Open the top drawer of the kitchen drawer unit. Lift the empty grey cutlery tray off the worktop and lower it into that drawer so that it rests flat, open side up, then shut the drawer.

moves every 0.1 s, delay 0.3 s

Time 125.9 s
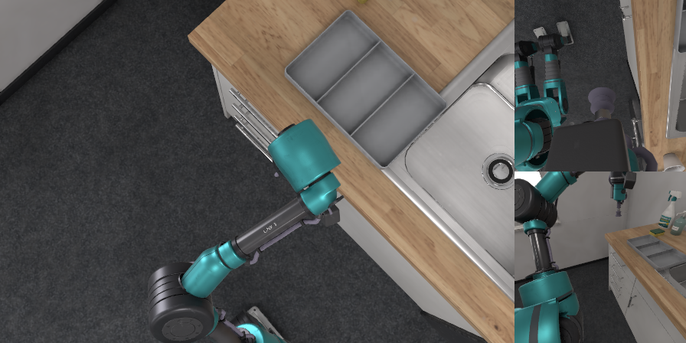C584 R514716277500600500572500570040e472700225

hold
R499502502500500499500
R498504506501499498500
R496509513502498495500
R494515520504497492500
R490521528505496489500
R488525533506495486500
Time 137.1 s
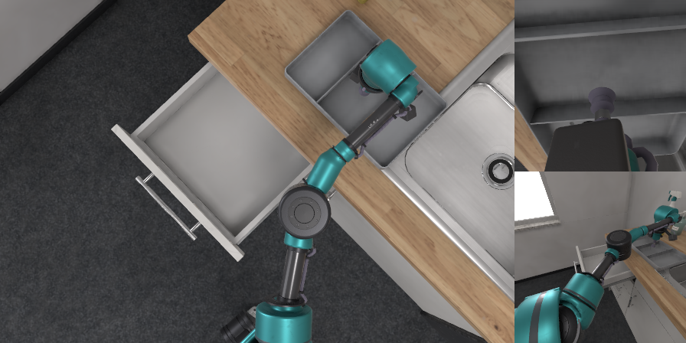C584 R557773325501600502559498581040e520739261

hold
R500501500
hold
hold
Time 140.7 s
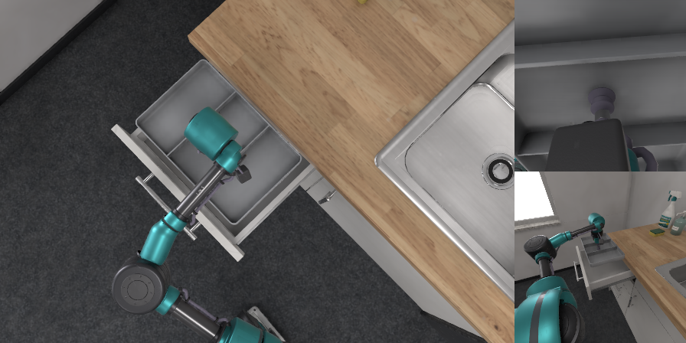C584 R479778296501600502559498581000e449742229

R500543500
R500544500
R500543500
R500539500
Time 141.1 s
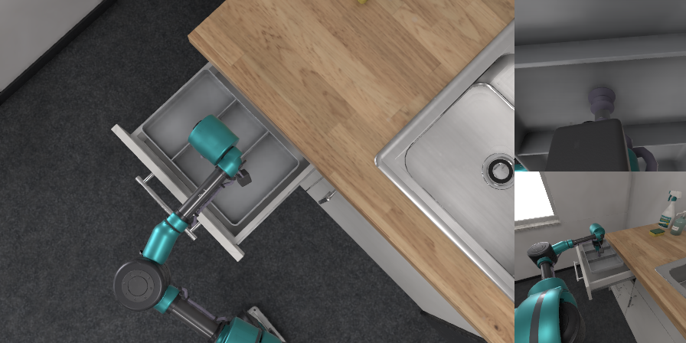C584 R479795295501600502559498581000e448751229

R500535499
R500526499
R500516500
R500508500
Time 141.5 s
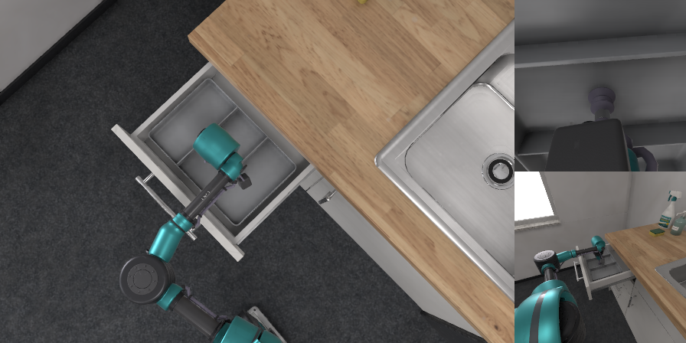C584 R479811295501600502559498581000e448759229

R500504500
hold
hold
R500501500500500500530
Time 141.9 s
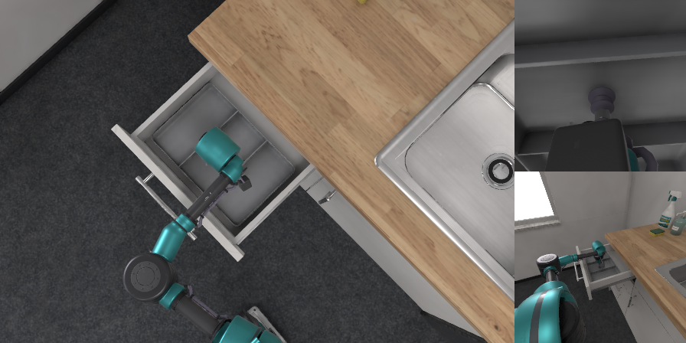C584 R479818295500600502559498581000e449764228

hold
hold
hold
hold
hold
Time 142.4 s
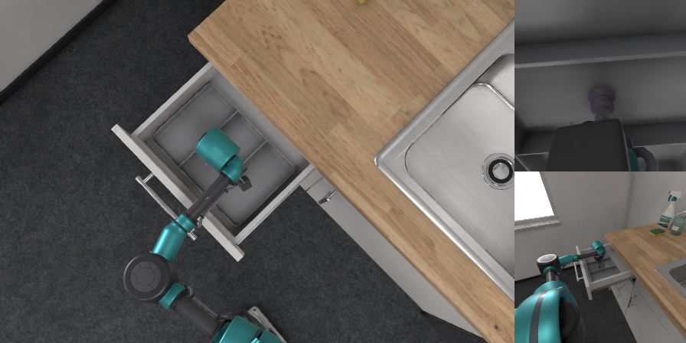C584 R479818295500600502559498581000e449764228

R500498500
R500495500e499493500
R499487500
R497478499
R494468499501500499500
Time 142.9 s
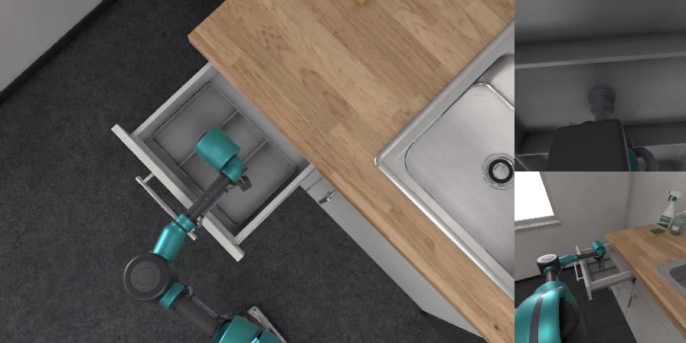C584 R479818295500600502559498581040e449764228

R490460499502499497500
R488458498503499496500
R487463498503499496500
R488467499503499496500e496500493
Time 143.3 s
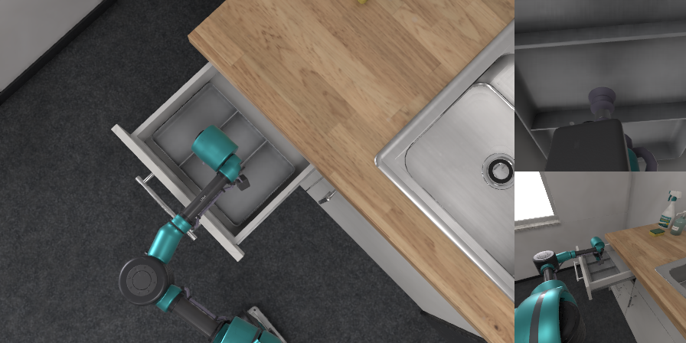C584 R478808295501600503559497581040e448758227

R485470498504499495500e499535493
R478476495505498492500e502549494
R471484493507496490500e504546491
R468492491509495488500e506542489
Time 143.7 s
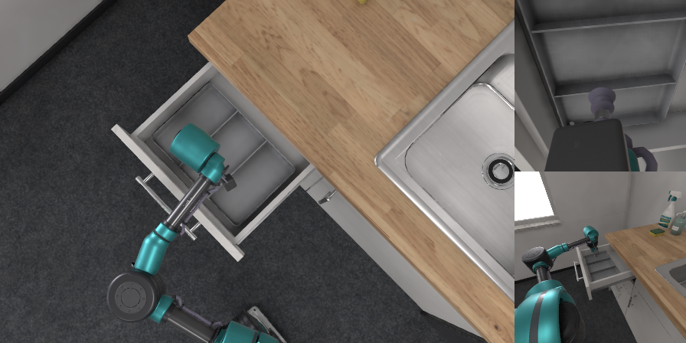C584 R472789295508599509557488581040e445759222

R466498490509495486500e507538488
R464501490510495486500e506530488
R464502490511495486500e505523489
R465501490511495486500e504517490
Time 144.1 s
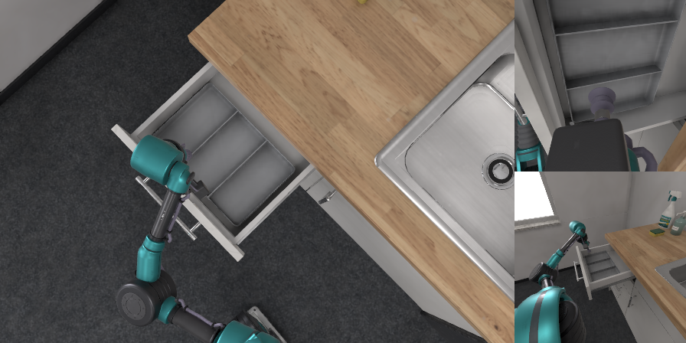C584 R461783292522596519550472582040e446773219

R467504492510495486500e503513492
R471508494510495486500e503512493
R477515497511495486500e507515496
R483523501511495486500e514520502
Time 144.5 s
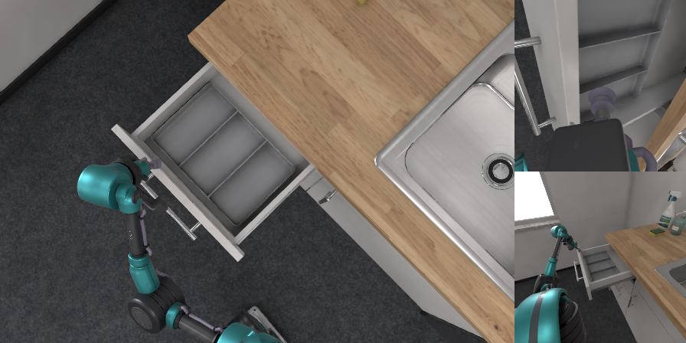C584 R443783287542582538533447578040e448786213

R490527504510496487500e516521505
R495527505508496489500e512517502
R497521504506497492500
R498514503504498495500
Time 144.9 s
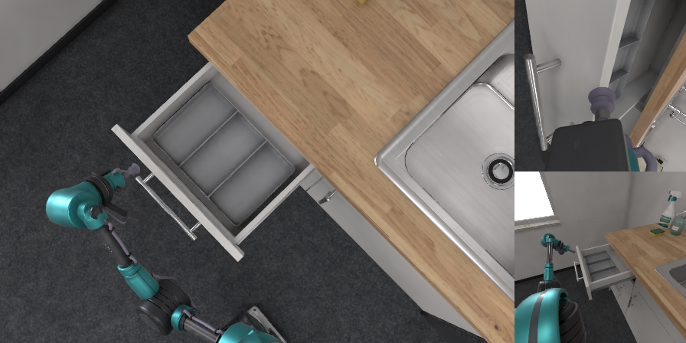C584 R433791286555563554513429570040e453794213

R499507502502499498500
R500502501
hold
hold
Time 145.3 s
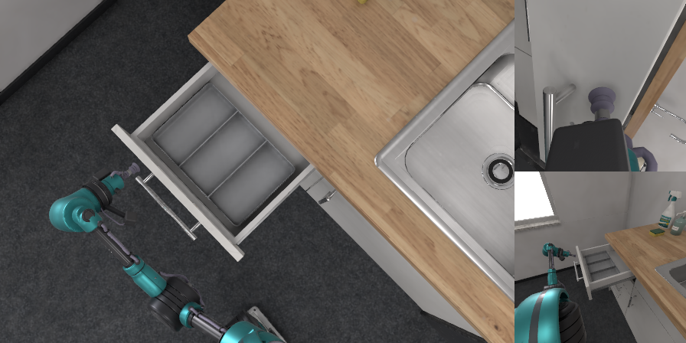C584 R432799288560552561503423564040e456797212

R502500502
R504500504
R509500508501500499500
R514500514
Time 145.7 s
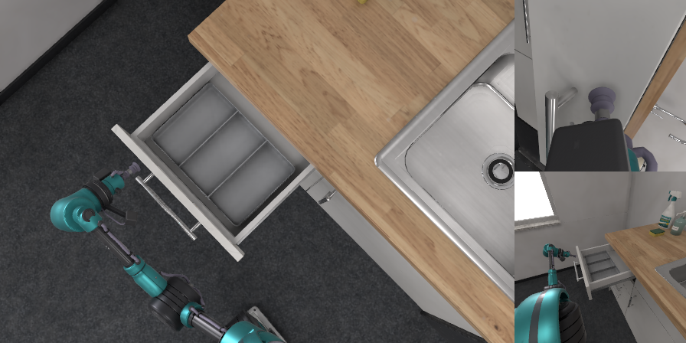C584 R432800288560552561503423564040e456797213

R521500521502500498500
R528499528504500496500
R536501534505500494500e520509519
R539500538506500494500e523509522
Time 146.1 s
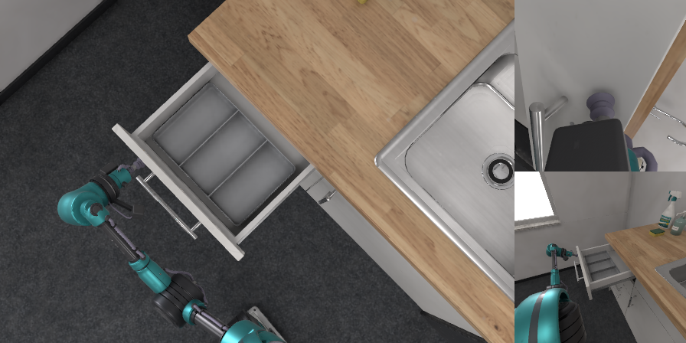C584 R438799294560550562501422562040e458798215

R540500540507500493500e523507522
R540500539508500493500e523505522
R540500539508500493500e524503522
R541499539507500493500e524500522
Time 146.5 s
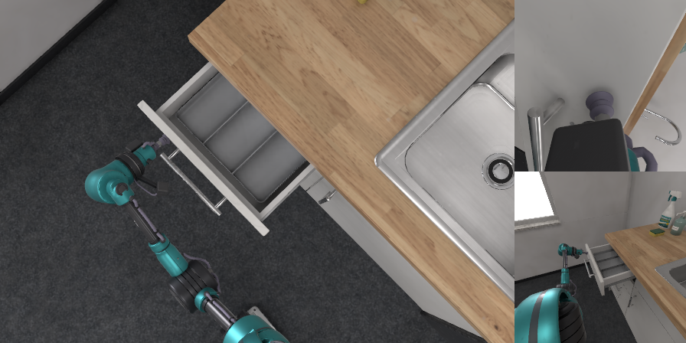C584 R454800309565538566493417555040e467802224

R541500539507500493500e524497523
R540499539507500494500e523495523
R536499535506500494500e520492522
R532499531505500495500
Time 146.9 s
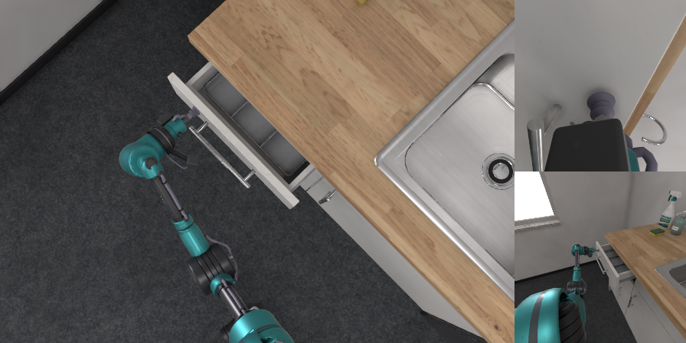C584 R471800326568523569483412545040e478802233

R525499525504500497500
R519500519
R514500513
R511499509
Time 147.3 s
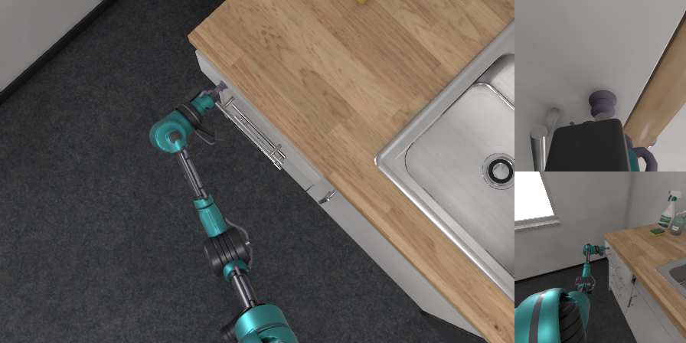C584 R484800339570512570477411539040e485797242

R507499507
R504500504
hold
hold
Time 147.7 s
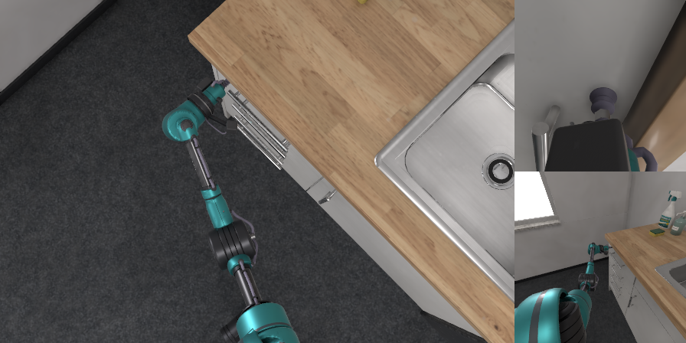C584 R489800344570512570476411538040e487795245

R496500497
R492499493
R486496486
R480494479498500502500
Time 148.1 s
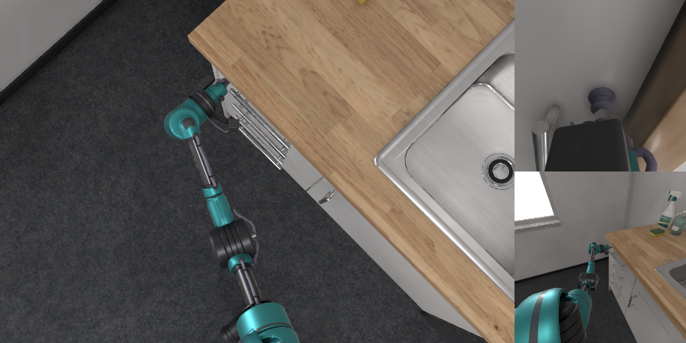C584 R489800343570512570477411538040e487795244

R473490474496500504500e487510485
R470487471495500505500e485507485
R473487473494500505500
R478488478494500505500
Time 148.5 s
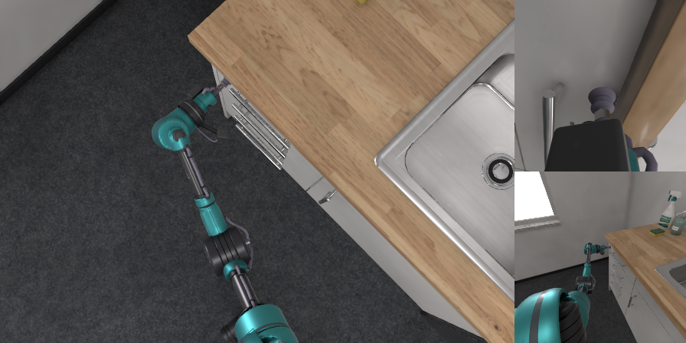C584 R480797335569516570479411541040e482799239

R484491485496500504500
R490495491498501503500
R496498496
hold
